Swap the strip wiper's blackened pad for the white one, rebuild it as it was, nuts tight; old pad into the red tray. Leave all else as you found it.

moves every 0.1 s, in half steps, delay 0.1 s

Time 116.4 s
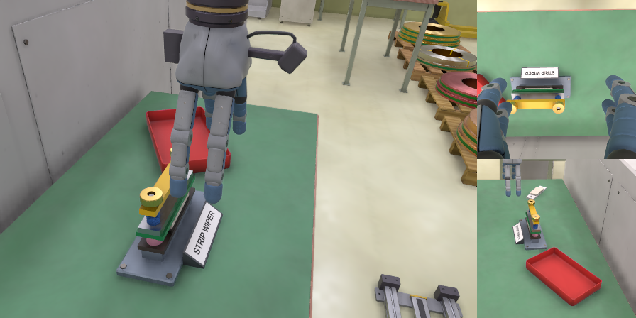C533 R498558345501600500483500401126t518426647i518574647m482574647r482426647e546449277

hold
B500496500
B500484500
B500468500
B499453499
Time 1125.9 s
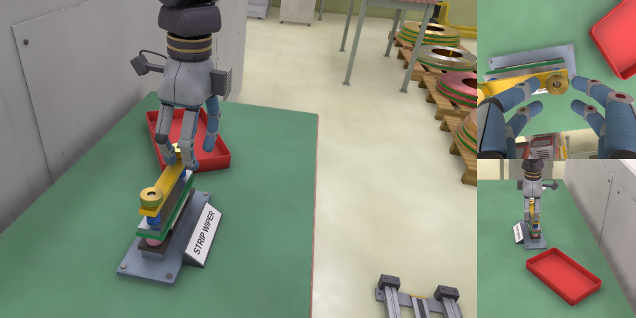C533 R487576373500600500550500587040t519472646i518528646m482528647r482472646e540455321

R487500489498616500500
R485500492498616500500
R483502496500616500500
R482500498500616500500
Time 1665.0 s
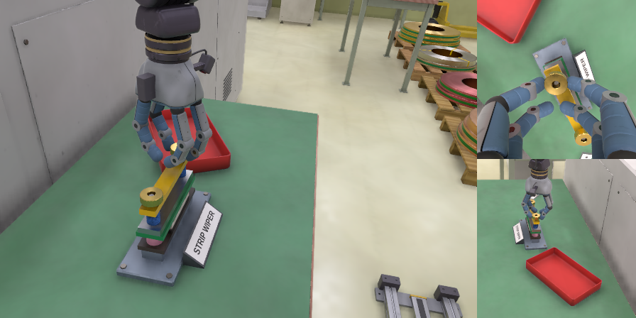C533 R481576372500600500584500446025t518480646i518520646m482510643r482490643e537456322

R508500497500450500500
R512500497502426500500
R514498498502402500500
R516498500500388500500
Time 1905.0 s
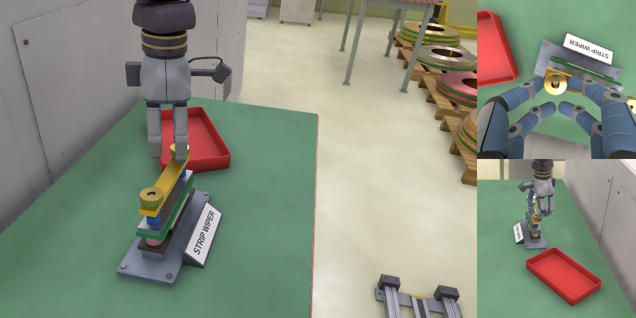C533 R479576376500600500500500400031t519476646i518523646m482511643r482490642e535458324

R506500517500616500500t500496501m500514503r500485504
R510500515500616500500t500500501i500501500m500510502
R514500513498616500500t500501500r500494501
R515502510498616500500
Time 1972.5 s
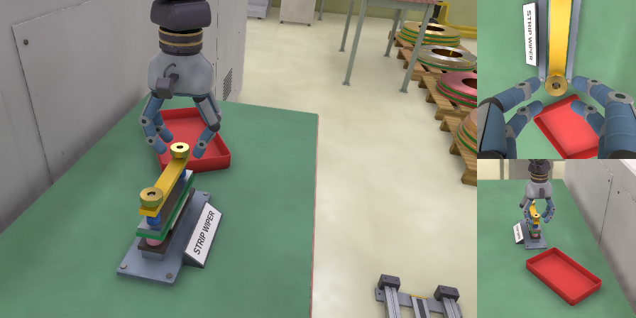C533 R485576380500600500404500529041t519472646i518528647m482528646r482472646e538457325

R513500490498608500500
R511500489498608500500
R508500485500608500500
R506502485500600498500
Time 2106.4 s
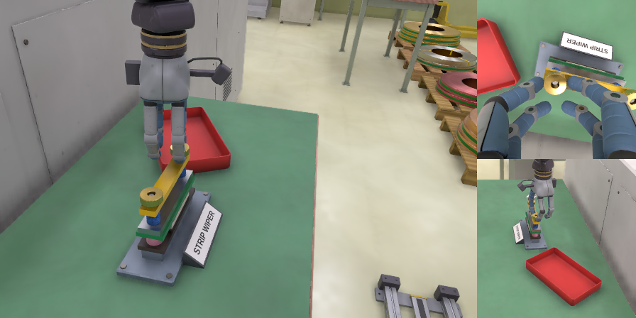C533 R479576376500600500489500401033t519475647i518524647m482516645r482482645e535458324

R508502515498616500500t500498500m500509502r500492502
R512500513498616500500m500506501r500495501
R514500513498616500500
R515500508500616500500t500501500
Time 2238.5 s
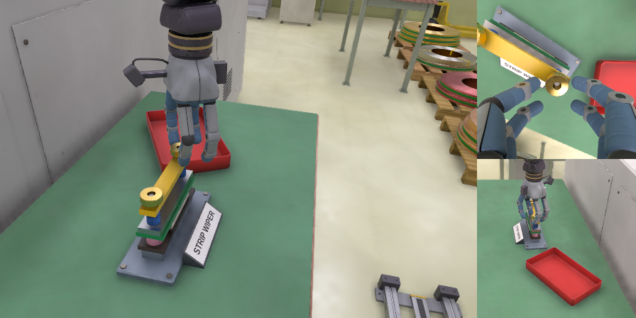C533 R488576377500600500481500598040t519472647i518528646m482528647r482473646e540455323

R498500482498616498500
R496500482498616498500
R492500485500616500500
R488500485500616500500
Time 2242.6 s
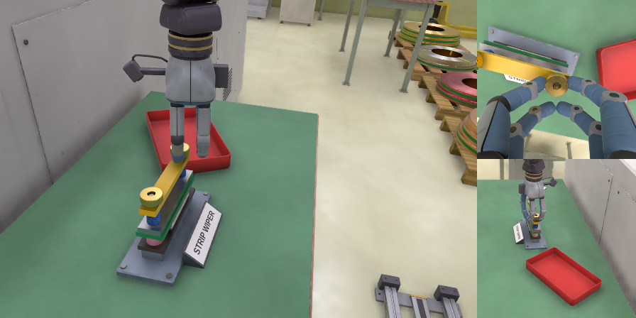C533 R487576377500600500468500595024t519480647i518521646m482507643r482490643e540456324

R489500513502380500500m500502500
R489500513500380500500t499507498i501491497m500503501r500498501
R485500510500380500500i501490497
R485498508502382500500t499508497i501489496m500499500r500500501
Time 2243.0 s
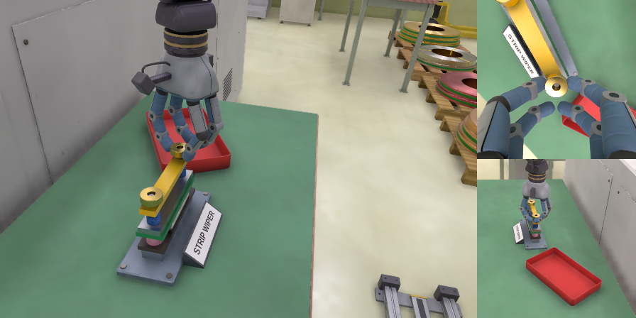C533 R485576379500600500408500540024t519480647i518520646m482509644r482489644e538457325

R482498504502382502500t499509497r500501499
R482500500502380500500t499506498i501492498m500502501r500498501
R482500500502380500500t499507498i501492498m500502500r500498500
R483500494500382500500t499506498i501493498m500503501r500497501
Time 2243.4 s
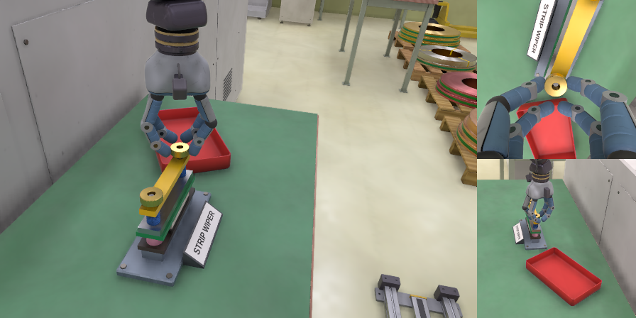C533 R482576380500600500409500460025t519480647i518521646m482510644r482488644e536458326

R485500490500382502500i501493499m500503501r500497501
R488500485500382500500i501494499
R492498483502380500500i501494498
R492500483502380500500t500507498i501492498m500499500r500501500
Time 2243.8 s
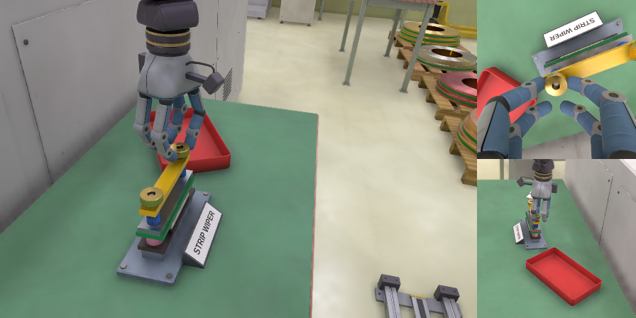C533 R479576377500600500468500405025t518479647i518521647m482512645r482485645e535458325

R498500480500382502500t500508498i501491497m500498499r500502499
R500500482500386502500i501492497m500499499r500501499
R504500485500404500500i501491497m500498499r500502499
R503500490500428500500t499509497i501490497m500498499
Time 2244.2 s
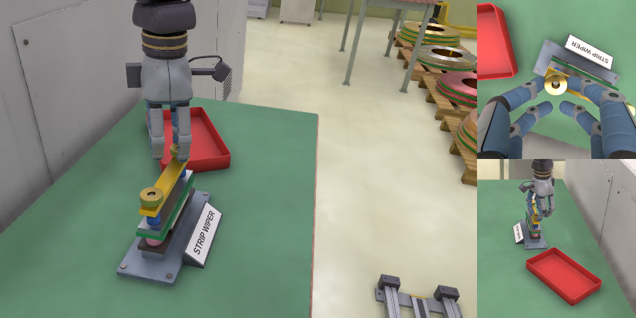C533 R479576374500600500543500410025t519479647i518521646m482511644r482487644e536457323

R501500492500460500500i501489496m500497499r500503499
Rt500506498i501493498m500502501r500498501
Ri501494498
Ri501493498r500498501
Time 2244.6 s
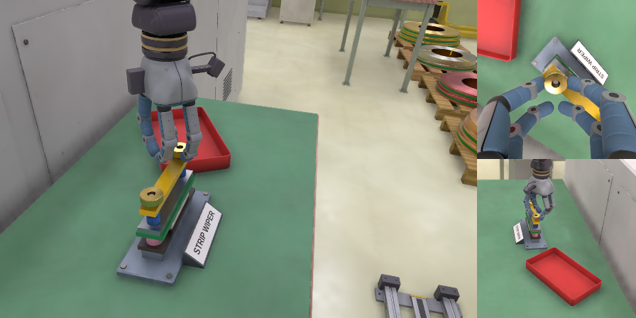C533 R479576373500600500558500419025t519479647i518520646m482512644r482486645e536457322

Rt499505498i501495499m500501500
R500500502500506500500t500502500i500498500m500499500r500501500
R500500502500514500500t499500500i500501500m500499499
R498500504500528500500t500499500
R497500506500544500500i500501500m500501500r500499500
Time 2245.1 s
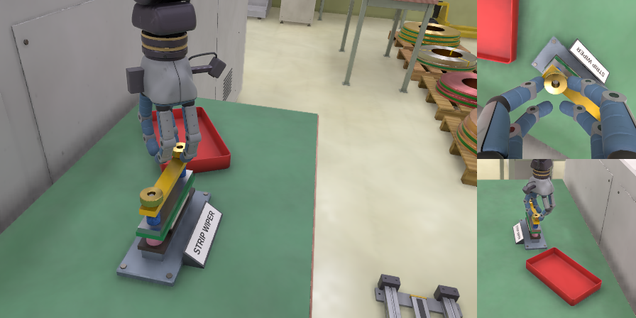C533 R479576373500600500550500413027t518478648i518521646m482511644r482487645e536457322

R497500510500570500500t500499500i500501500r500498500
R498500514500592500500t500497500i500503500m500504501r500496500
R500500516498604500500t500494499i500507500m500510501r500491501
R502500516498606500500i500507500m500514502r500489501
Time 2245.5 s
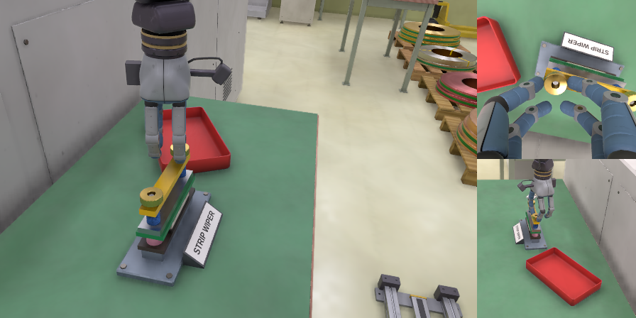C533 R479576376500600500493500400033t519475647i518524647m482515645r482483645e535458324

R504500516498606500500i500504500m500512502r500490502
R508502513500606498500t500499500m500508501r500493501
R512502513500608498500m500504501r500496501
R513500511500608500500t500501500
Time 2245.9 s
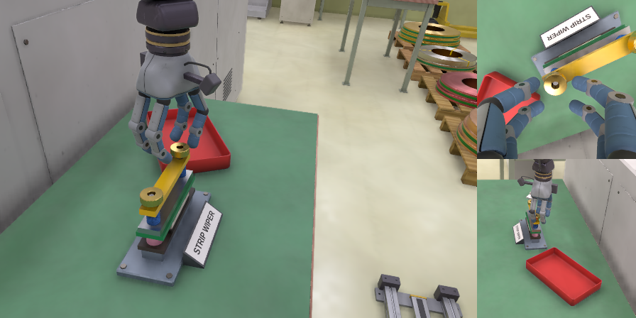C533 R480576379500600500427501431041t519471647i518528647m482526646r482473646e536458325

R513500509498606500500
R515500504498606500500m500501500
R516500502500606500500
R516498500500606500500
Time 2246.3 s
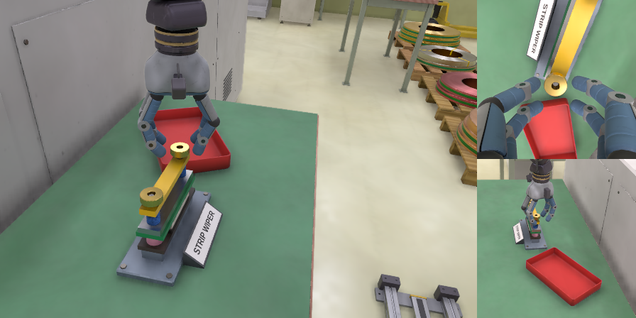C533 R483576380500600500400500499040t519472647i518528647m482528647r482473647e537458326

R516500496498606500500
R515502494498608500500
R513500490500608500500
R511500489500606500500
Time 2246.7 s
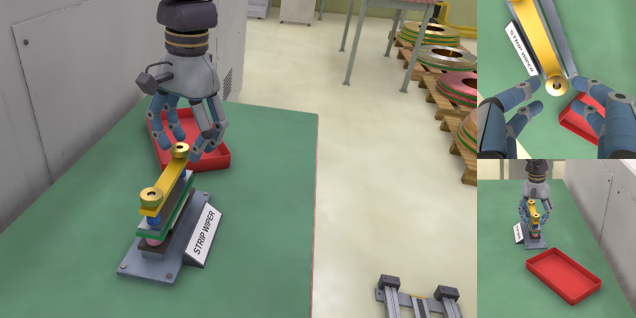C533 R486576379500600500426500568040t519472647i518528647m482528647r482473647e539456325

R509500487500606500500
R507502487498600498500
R503500490498564500500
R502500496500526500500
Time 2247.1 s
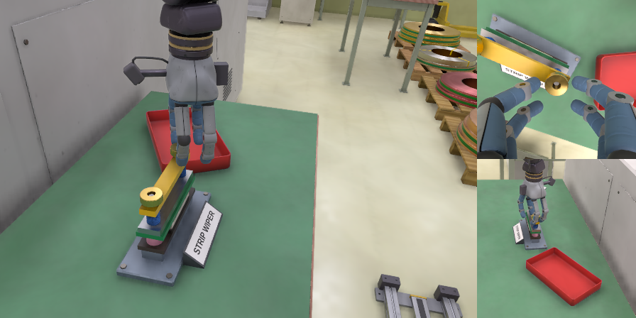C533 R488576377500600500479500598040t519472647i518528647m482528647r482473647e540456323

hold
hold
Rt500502500i500498500m500498500r500502500
Rt500505500i500495500m500495500r500505500
hold
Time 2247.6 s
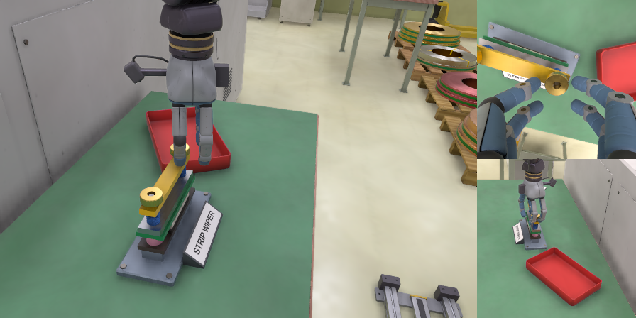C533 R488576377500600500483500599037t519474647i518527647m482526647r482474647e540455323

Rt500505500i500495500m500495500r500505500
Rt500505500i500495500m500495500r500505500
Rt500505500i500495500m500495500r500505500
Rt500501499i500498499m500498499r500502499
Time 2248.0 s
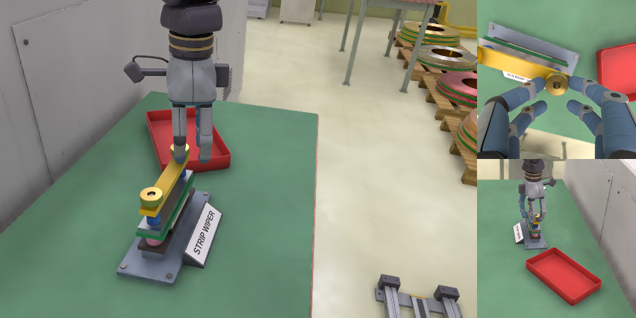C533 R488576377500600500483500599027t519479647i518522647m482521647r482479647e540455323

Rt500505498i500492497m500493497r500507497
Rt500509496i500485494m500488495r500512495
Rt500511496i500483494m500486495r500513495
Rt500511496r500510496
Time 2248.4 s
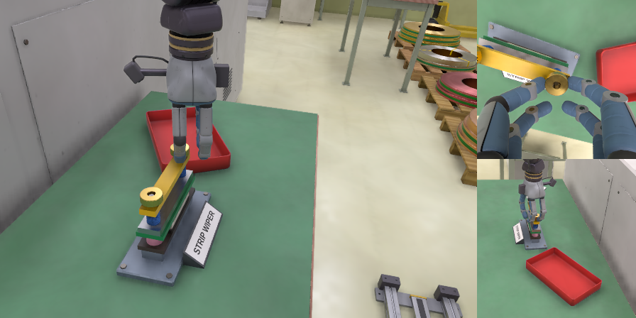C533 R488576377500600500483500599024t519480646i518521646m482510642r482490642e540455323

R498498500500490500500i500483495r500506499
R498498502500478500500
R499498506500458500500
R497498508500440500500
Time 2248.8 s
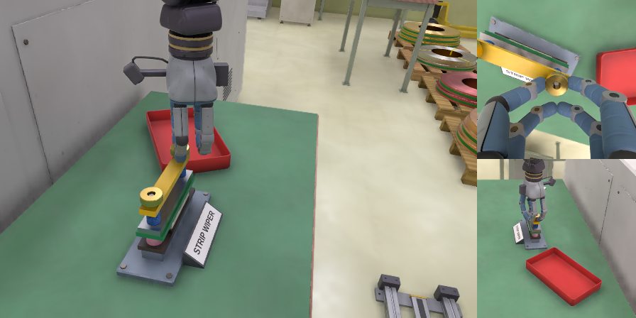C533 R488576377500600500469500595024t519481646i518521646m482507642r482494642e540456323

R493498511500418500500
R491500513500400500500
R489500511500390500500
R485500508500390502500
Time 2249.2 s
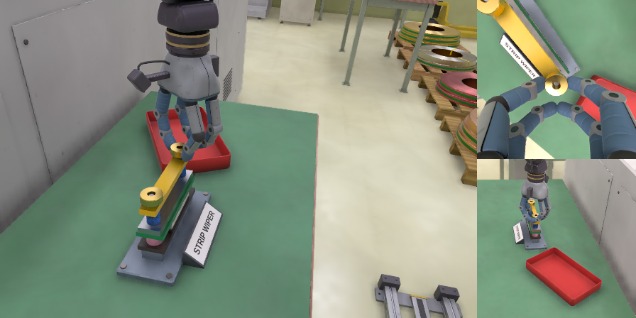C533 R486576379500600500418500557023t519481646i518520646m482507642r482494642e538457325

R485498508502390502500
R485500508502390500500
R484500504502390500500t499510497i501486495m500498500r500501499
R484500500502390500500
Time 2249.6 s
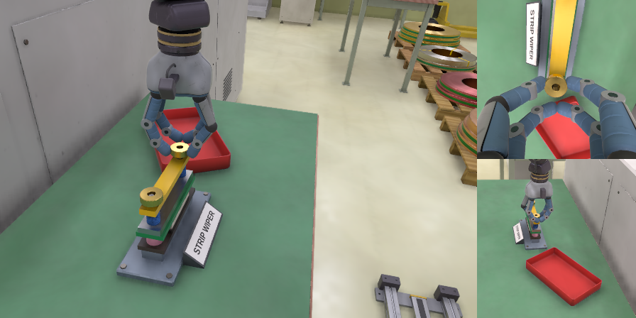C533 R483576380500600500401500485024t520480646i518519646m482507642r482494642e537458326

R483500496502390502500
R485500492500390500500i501486495m500499500r500501500
R485498492500390500500t498510497i501487496r500501500
R490500487500390500500t499509497i501488496m500501500r500499500
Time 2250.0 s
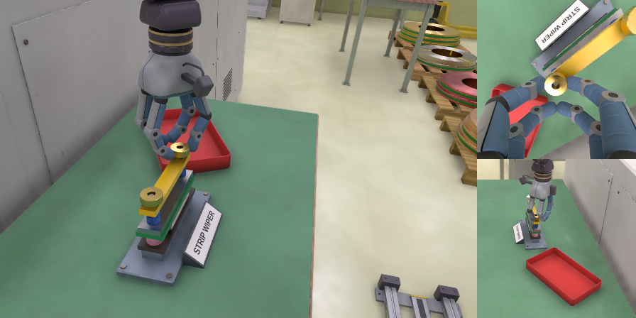C533 R480576378501600500439500421024t520480646i518520646m482507643r482493642e535459325

R492498485502390502500i501488496r500499500
R494500485502390502500t499509497i501490496m500501500r500498500
R500500482502390500500i502490496m500501500
R500500484500394500500i502489496r500500501
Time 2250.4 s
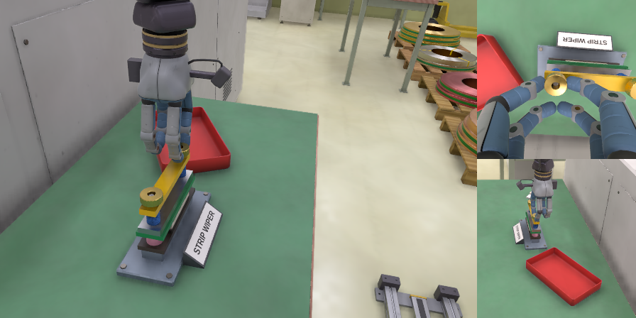C533 R479576375500600500511500401024t519480646i518520646m482508643r482491643e535458323

R502500486500410500500t499511497i502487496m500499500r500502500
R505500489500432500500t499512496i502485495m500496499r500504499
R501500492500460500500i502484495r500504498
Rt500509497i502489496m500501500r500499500
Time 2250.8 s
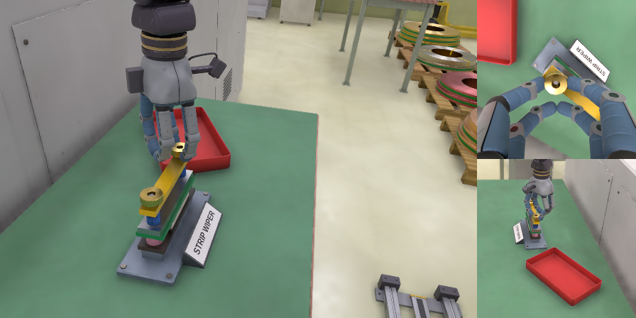C533 R480576373500600500557500418024t519480647i518519646m482507642r482493643e536457322

Ri502490497
Rt499508497i502491497m500503501r500498501
Rt499506498i501493498
R500500500500506500500t500502499i500498499m500499500r500499500
R500500502500514500500t501500500i500501500r500501499
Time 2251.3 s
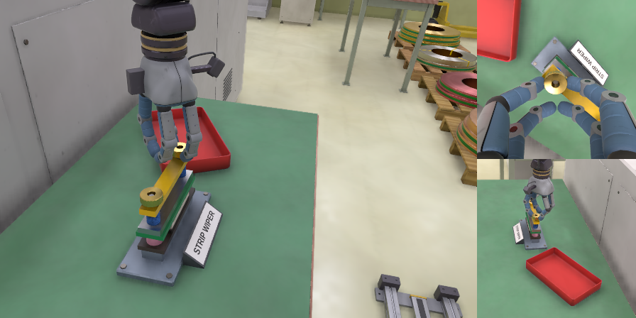C533 R480576373500600500558500418025t519479647i518520646m482509643r482491643e536457322

R498500504500528500500m500499499r500500499
R497500506500544500500t500499500i500501500m500501500r500499500
R497500510500572500500i500501500m500502500
R498500514498598500500t500497500i500503500m500504501r500496501
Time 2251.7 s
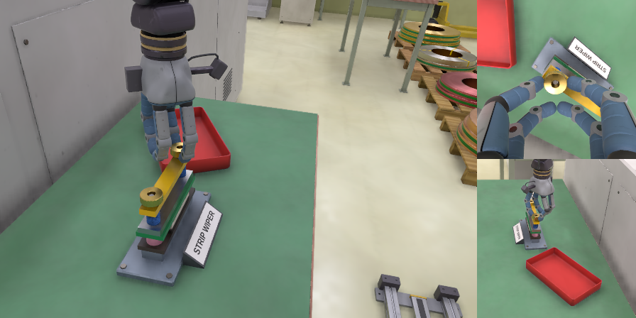C533 R479576374500600500536500407028t519477647i518521646m482508643r482491642e535457323

R500500518498612500500t500494500i500507500m500511502r500489502
R502500518500614500500t499494500m500515503r500485503
R506500515500616500500t499497500m500514503r500486503
R510500515500616500500i500501500m500510502r500490502
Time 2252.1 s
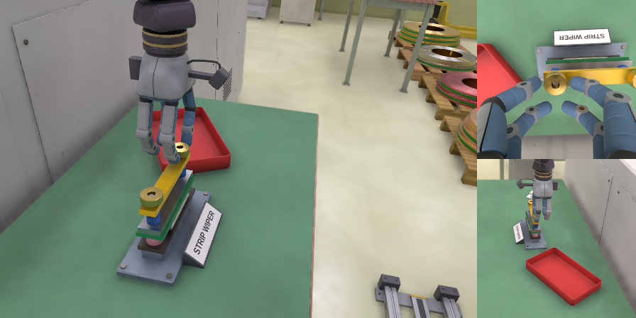C533 R479576377500600500461500408040t519471647i518527646m482520645r482480645e535458325

R512500513498616500500m500506501r500494501
R513500511498614500500
R515500506498614500500
R517500504500614500500
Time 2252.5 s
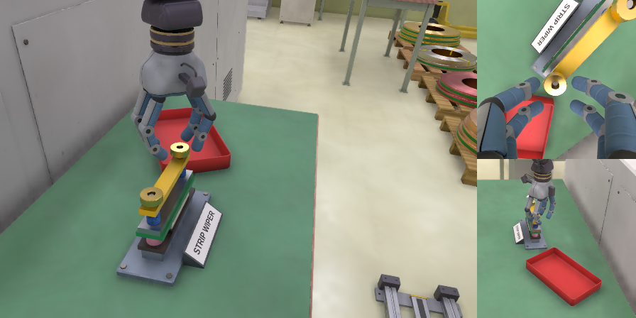C533 R481576380500600500410500456040t518471647i518528646m482527646r482473646e536458326

R518502500500616498500
R518502498498616498500
R515500494498614500500
R515498490500614500500
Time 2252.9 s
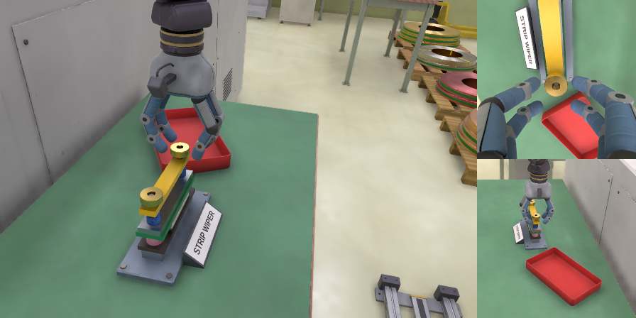C533 R485576380500600500410500543040t518471647i518528646m482527646r482473646e538457325

R513500486500614500500
R508500485500616500500
R506500483498616500500
R502500484498614500500
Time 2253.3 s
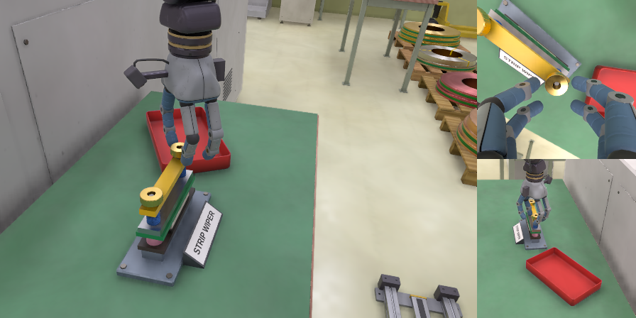C533 R487576377500600500469500595040t518471647i518528646m482527646r482473646e540455323

R500500484498614500500
R496500482500614498500
R492500485500616498500
R488502485500616500500
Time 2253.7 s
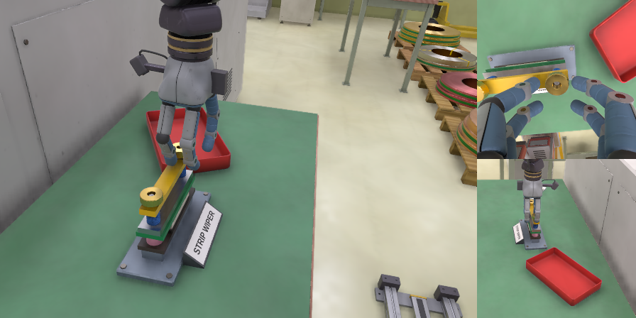C533 R487576374500600500546500589040t518471647i518528646m482527646r482473646e540455321

R486500487498616500500
R485500490498614500500
R483500496500614500500
R484500498500614500500
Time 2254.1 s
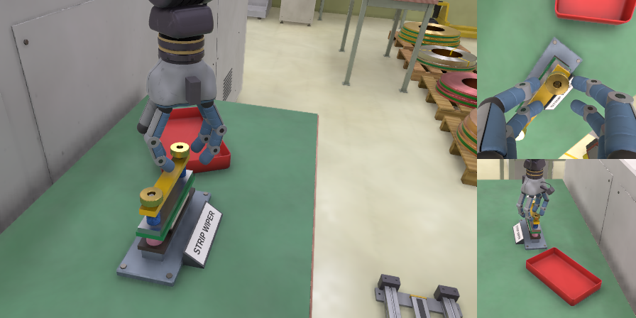C533 R484576371500600500596500528040t518471647i518528646m482527646r482473646e539455321

R484500502500616500500
R484500504498608500500
R490500503498570500500
R496500500500530500500
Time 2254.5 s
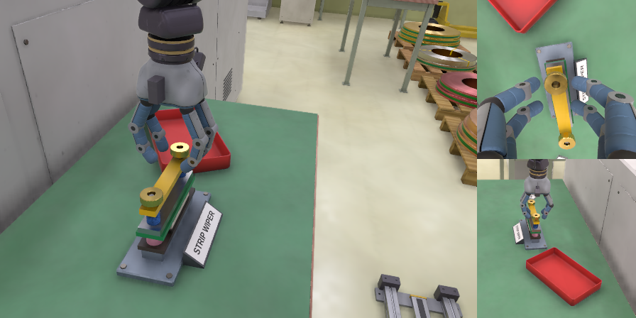C533 R481576372500600500589500454040t518471647i518528646m482527646r482473646e537456321

hold
hold
Rt500503499i500499500m500499500r500501500
Rt500506499i500495500m500495500r500504500
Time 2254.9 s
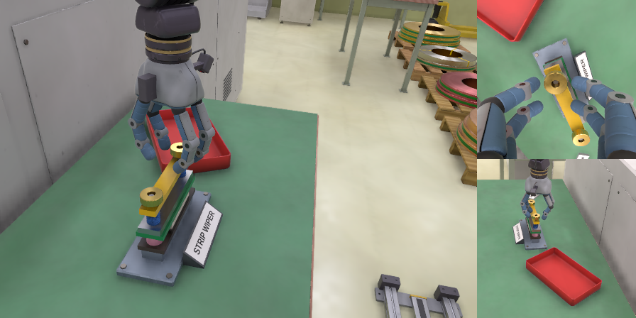C533 R481576372500600500586500448040t518472647i518528646m482527646r482473646e537456321

Ri500492500
Rt500505500i500496500r500504500
Rt500504500i500496500m500495500r500504500
Rt500504500i500496500r500504500
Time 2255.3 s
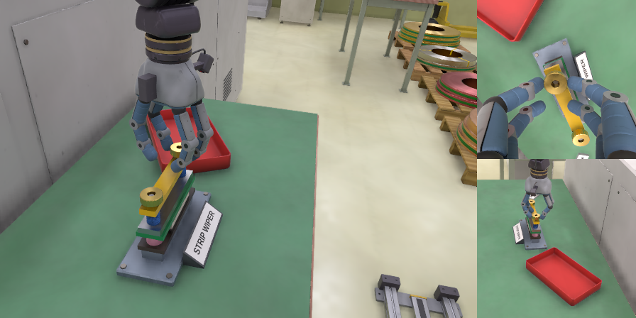C533 R481576372500600500586500449028t518478646i518522646m482522646r482477646e537456321

Rt500499500m500496500r500504500
Rt500502499i500497499r500502499
Rt500507498i500492497m500493498r500507498
Rt500512496i500486495m500487495r500512495
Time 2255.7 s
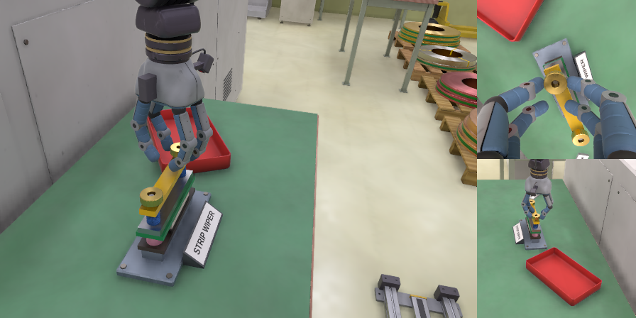C533 R481576372500600500586500449026t518478646i518520646m482518646r482481645e537456321

R500500500500498500500t500512496i500484494m500486494r500513495
R500500500500490500500t500513496i500483494m500489496r500510496
R502500500500478500500m500495498r500505499
R506500497500458500500m500498500
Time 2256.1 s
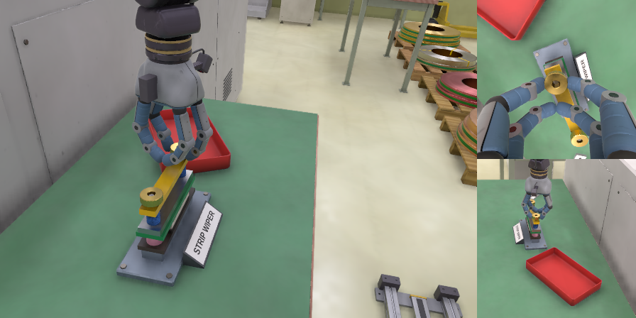C533 R481576372500600500589500455024t518480646i518520646m482506641r482492641e537456321

R510500497500438500500
R514500498500414500500
R516500500500396500500
R517500504502384500500t499511497i500484495m500499500r500501500
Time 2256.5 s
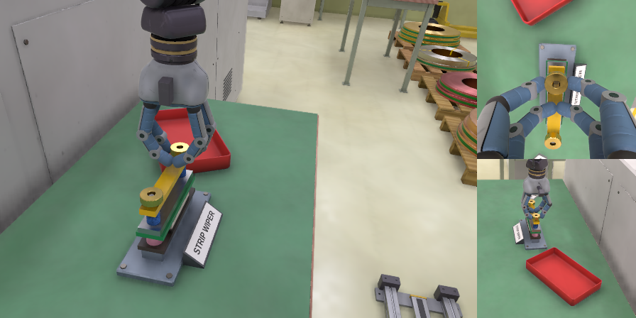C533 R484576371500600500600500509024t519480646i518520646m482506642r482493642e538455321

R517500506502382500500t499509497i500486495m500501500r500499500
R515500510500382502500i500487496m500502501r500498501
R513500511500382500500t500507497i500489496m500503501r500497501
R508500515502382500500t500506498i500490497m500503501r500497501
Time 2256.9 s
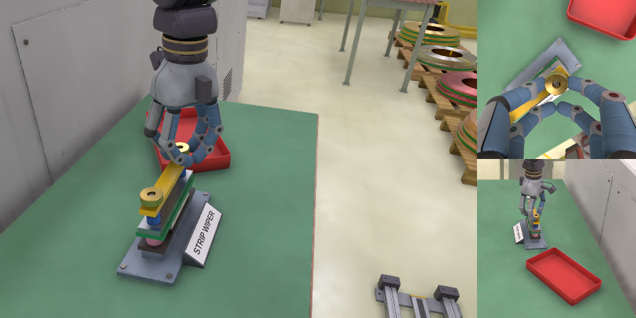C533 R487576373500600500562500579025t519480647i518521646m482508643r482491643e540455321

R506500515502382500500
R504500518500382500500t499508498i501486496m500499500r500501500
R500500516500382500500t499510497i501484495m500496499r500504499
R498500516500382500500t499511496i501484494m500495498r500505498
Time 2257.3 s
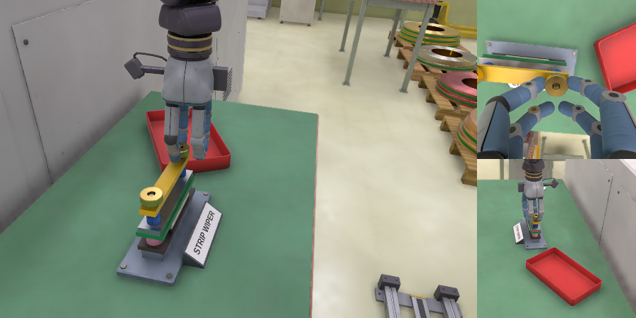C533 R488576377500600500485500599024t519480647i518520647m482508643r482491643e540455323

R494500515500382500500t500509497i501485495m500498499r500502499
R492500515502382500500t500508497i501487496m500502500r500498500
R489500513502382500500t499506498i501490497m500504501r500496501
R485500508500382500500i501490497m500504502r500496502
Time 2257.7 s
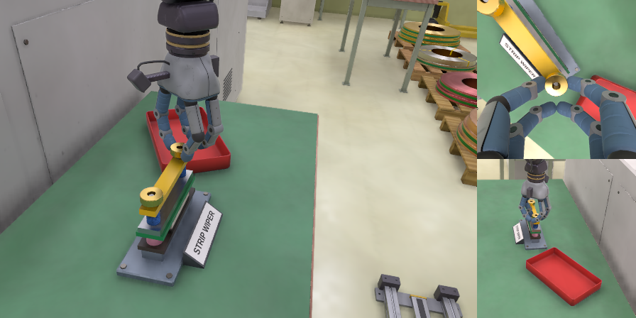C533 R486576379500600500418500557024t519480646i518520647m482508643r482491643e538457325

R483498508500382500500i501489497m500502501r500498501
R482498504502382502500t499509497i501487496m500498500r500502500
R482500500502382502500t499507498i501490497m500501500r500499500
R484500498502382502500i501490497m500500499r500500499
